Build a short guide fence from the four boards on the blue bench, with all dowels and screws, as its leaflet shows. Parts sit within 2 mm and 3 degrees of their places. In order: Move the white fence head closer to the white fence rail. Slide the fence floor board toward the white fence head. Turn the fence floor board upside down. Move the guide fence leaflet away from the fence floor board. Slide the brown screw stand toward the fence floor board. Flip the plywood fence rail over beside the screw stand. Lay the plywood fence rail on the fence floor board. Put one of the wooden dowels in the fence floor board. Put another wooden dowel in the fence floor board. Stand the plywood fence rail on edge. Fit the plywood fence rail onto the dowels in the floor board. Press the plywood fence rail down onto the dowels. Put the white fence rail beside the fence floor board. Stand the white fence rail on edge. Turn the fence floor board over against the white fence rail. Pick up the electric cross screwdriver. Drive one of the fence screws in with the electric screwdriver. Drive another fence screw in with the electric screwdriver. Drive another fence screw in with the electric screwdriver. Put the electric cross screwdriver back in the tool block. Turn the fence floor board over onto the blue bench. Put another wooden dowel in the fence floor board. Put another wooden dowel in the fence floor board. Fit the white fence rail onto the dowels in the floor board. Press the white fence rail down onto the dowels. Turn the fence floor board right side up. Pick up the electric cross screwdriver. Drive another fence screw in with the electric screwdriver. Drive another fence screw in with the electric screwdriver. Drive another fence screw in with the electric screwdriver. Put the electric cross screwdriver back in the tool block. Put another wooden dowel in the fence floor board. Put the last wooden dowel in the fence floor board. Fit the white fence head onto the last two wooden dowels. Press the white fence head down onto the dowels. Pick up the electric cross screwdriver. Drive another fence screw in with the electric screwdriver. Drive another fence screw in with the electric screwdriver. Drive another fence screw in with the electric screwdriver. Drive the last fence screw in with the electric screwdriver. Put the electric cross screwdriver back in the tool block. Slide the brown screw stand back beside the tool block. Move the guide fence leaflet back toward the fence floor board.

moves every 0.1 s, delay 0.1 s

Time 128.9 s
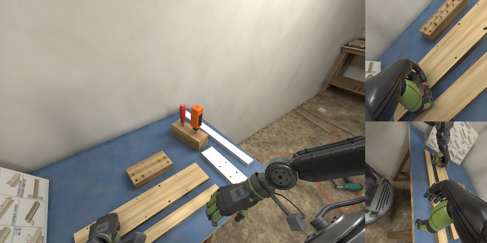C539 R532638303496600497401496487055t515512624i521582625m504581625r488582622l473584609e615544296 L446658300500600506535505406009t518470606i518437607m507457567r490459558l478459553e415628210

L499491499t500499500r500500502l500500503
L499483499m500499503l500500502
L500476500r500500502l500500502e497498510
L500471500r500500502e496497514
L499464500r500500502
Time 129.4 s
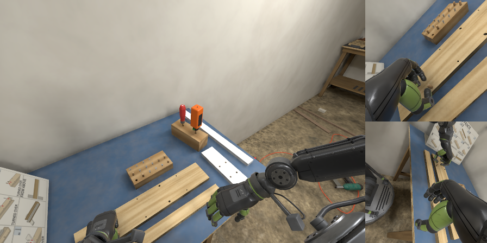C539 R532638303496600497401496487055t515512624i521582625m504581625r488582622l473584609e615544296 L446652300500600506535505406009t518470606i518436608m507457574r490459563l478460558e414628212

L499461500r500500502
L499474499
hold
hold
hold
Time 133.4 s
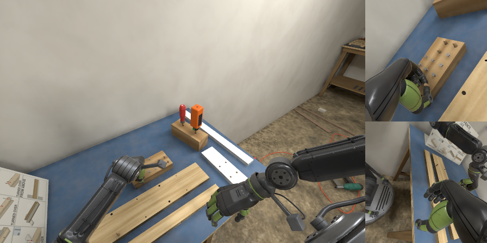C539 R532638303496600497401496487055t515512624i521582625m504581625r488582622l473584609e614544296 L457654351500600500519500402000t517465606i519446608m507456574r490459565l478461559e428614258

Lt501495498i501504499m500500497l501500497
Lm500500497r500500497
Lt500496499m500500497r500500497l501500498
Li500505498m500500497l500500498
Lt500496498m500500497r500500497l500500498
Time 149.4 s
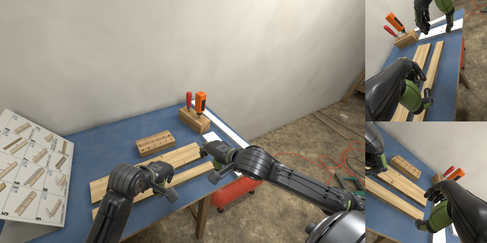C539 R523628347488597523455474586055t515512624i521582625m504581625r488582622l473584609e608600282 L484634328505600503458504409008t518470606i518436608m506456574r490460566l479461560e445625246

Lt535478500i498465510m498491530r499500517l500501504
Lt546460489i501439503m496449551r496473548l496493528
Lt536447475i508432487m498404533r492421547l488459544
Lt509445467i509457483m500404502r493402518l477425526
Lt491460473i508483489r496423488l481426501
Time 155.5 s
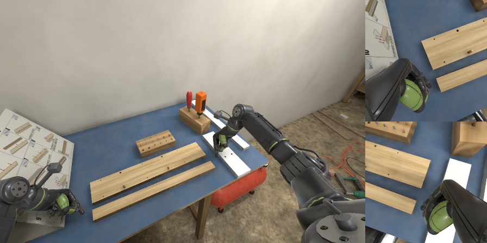C539 R538651375484576437463555575000t521544581i518546624m506544575r490540566l478539559e580598316 L412651314560576474537445425000t521456581i517452625m506456575r490460566l478462559e405617234

Le524510511
Le524508512
Le519505510
hold
hold
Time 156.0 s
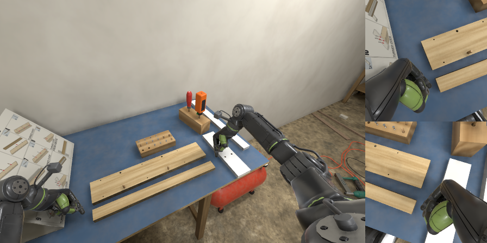C539 R537651375484576437463555575000t521544581i518546624m506544575r490540566l478539559e580598316 L412651314560576474537445425000t521456581i517452625m506456575r490460566l478462559e417622239

hold
R497506497 L502507500e498500498
R495514496500499500500 L505514501e495500495
R494518495 L507517501e494500494
R493516495 L507515502e495499495
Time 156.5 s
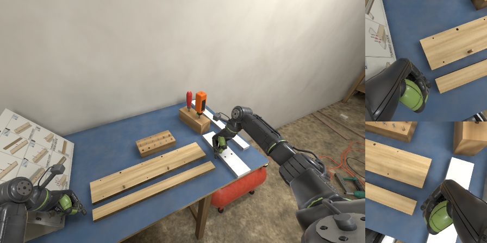C539 R536654375484576437463555575000t521544581i518546624m506544575r490540566l478539559e579599316 L413654314560576474537445425000t521456581i517452625m506456575r490460566l478462559e417622238

R493510494 L507510501e498500498
R492506493 L507503502e501500501
R492506492 L507500503e501500502
R493503494r500502501 L506499503i500501500e499499501
L506499502e499499501
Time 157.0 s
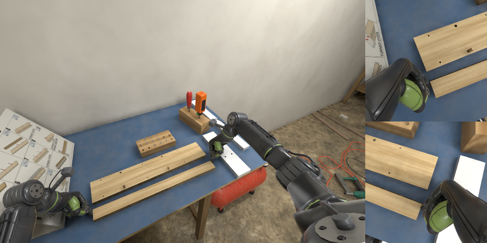C539 R533659373485577438463554576000t521544581i518546624m506544575r490540566l478539559e578601315 L416659316559576474537445425000t521456581i517453624m506456575r490460566l478462559e416622237

Li500499500
hold
Ri499503501r499500501 Li500498501
R494500495501499502500 L507497501502500500500
R495497494507499505500i499504501 L506495499508500502500
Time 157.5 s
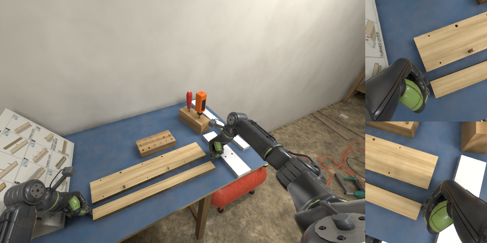C539 R533659373485577438463554576000t521544581i518546624m506544575r490541566l478539559e578601315 L416659316559576474538445425000t521456580i517454624m506456575r490460566l478462559e415621237

R497495492513500508500 L507493496515501505500i500498501
R498491490516500509500i499504501r501499499 L507490494518501507500
R498489489517499510500i499505501 L508488493518500507500
R498490488517499510500 L508489492518500507500
R499491488517499510500 L508491492519501507500
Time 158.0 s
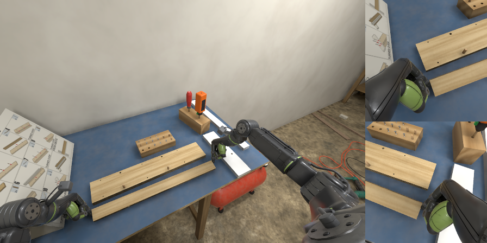C539 R534657372476587456458531585000t521544581i517548624m506544575r490540566l478539559e590603304 L417656315550587493543468415000t521456580i517449626m506456575r490460566l478462559e417627224

R499492487517499510500i499505501 L508492491519501507500
R499493486517499510500 L509493490518500507500i501503499
R499495486517499510500 L509494491518500507500
R498496487516499510500 L508496492519501507500
R497498488516499510500i500503501 L508498493519501507500i501503499
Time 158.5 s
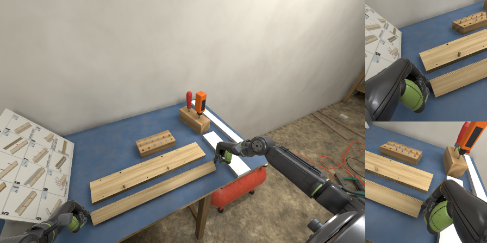C539 R536654368460591488455492589000t521544581i517550625m506544575r490540566l478539559e602604288 L419653311534591524545507411000t521456580i517450625m506456575r490460566l478462559e422631206

R497499489517499510500i500502501 L508499493518500507500i501503499
R497500489517499510500i500501500 L508499494518500507500i501503499
R497500490517499510500i500498499 L508499494519501507500i501504499
R497500490517499510500i500500499 L508500494519501508500
R497500489516499509500i500498499 L508501494517501507500
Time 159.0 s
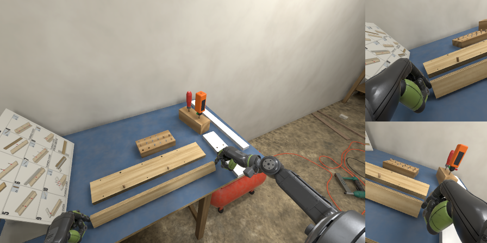C539 R537654366447584514459461582000t521544581i516552626m506544575r490540566l478539559e600613271 L420653308521584550541539417000t521456580i517453624m506456575r490460566l478462559e430631189

R497502490510499506500i501497499 L508501495511501504500i500499500
R496502492 L507502496
R495501495i501496499
R495500496
R499500499i501496499 L499501499
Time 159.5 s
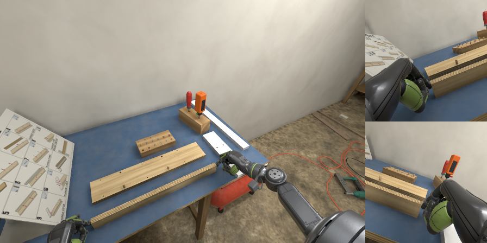C539 R539654364441576527463445575000t521544581i517550625m506544575r490540566l478539559e592621263 L421653306515576563537555425000t521456580i518454624m506456575r490460566l478462559e432630183

R503498502499498500500 L494499497499500498500
R506488505495499498500i500497499 L490489498496500497500
R508476506490500495500i500497499 L489476498491500496500
R506467504487500493500i500499500 L491467499487500494500
R504465503486500493500e540449529 L493465499486500493500
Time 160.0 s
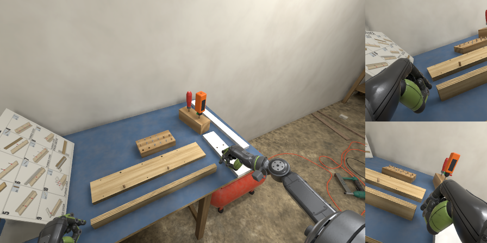C539 R542648365444581518460455580000t521544581i518546624m506544575r490540566l478539559e599615267 L418647305520581556539545420000t521456580i518455624m506456575r490460566l478462559e428629183

R501477502491500496500i500502501 L495477499490500495500
L498492499
R498498499499500500500
hold
hold
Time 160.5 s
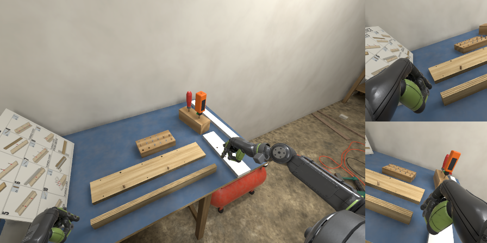C539 R542641366448585508458466584000t521544581i518547624m506544575r490540566l478539559e610601275 L417640304525585546542534416000t521456580i518455624m506456575r490460566l478462559e423629189

L499499500
hold
hold
R500499500
hold
hold
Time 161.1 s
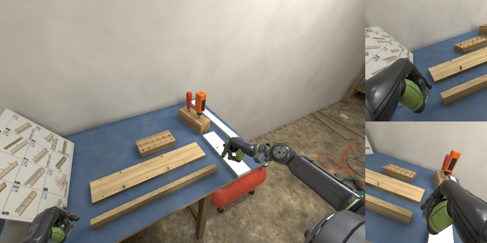C539 R542641366448585508458466584000t521544581i518547624m506544575r490540566l478539559e610601275 L417639304525585546542534416000t521456580i518455624m506456575r490460566l478462559e423629189

hold
Rt500501502i499504501
Rt499499518i498518504m499501510r500499505l500499501
Rt497481538i500538504m498510531r499499523l501497514
Rt495458541i502546501m498539547r498524549l498510539
Rt495447525i504539497m498559539r496560550l494542547
Rt497460507i504524497m499553520r498561532l492563530
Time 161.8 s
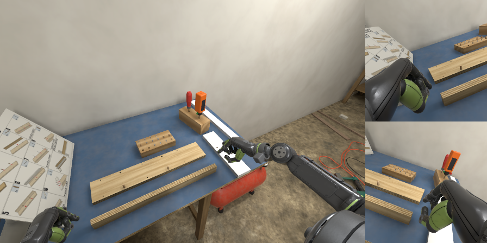C539 R542641366448585508458466584022t518529616i517578629m505553606r489539590l479536575e609601275 L417639304524585546542534416000t521456580i518455624m506456575r490460566l478462559e423629189

Rt499481498r499542508l496553507
Rt500493498i501510497r500518499l500527495
Rr500509499l501511495
Rt500500501i500502499m500500499r500503499l500503498
R494493497t500517502i500485501m500489500r500490499l500490504
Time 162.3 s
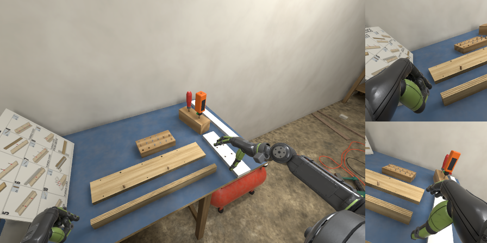C539 R542641366448585508458466584096t515489623i521604625m504606626r487603622l472599605e609601275 L417639304524585546542534416000t521456580i518455624m506456575r490460566l478462559e423629189

R486484493500500499500t500517501l500490505
R474484487499500495500t500513500i500487500m500488500r500489500l500488504
R461491481499499491500t500504500i500488500m500489500r500488500l500488501e501492513
R454496478499499489500t500506499i500488500m500488500r500487500e488511513
R452497479498500488500t500500498i500487500m500488500r500488500e478525514
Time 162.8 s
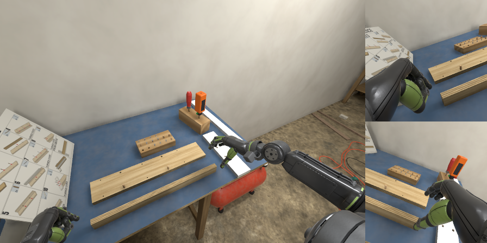C539 R532636361454589507455470584069t515506627i521588625m504592625r487591622l473584611e611597278 L417639304524585546542534416000t521456580i518455624m506456575r490460566l478462559e423629189

R453498479498500487500t500507499i500495500m500488500r500489500l499501499e470529519
R453498479499500487500t500509500i500495500m500495500r500495500l500498499
R452498479499500487500t500510500m500495500r500495500
R452498479498500487500t500505500i500495500l500498500
R452498478498499487500t502523495i500486497m501490498
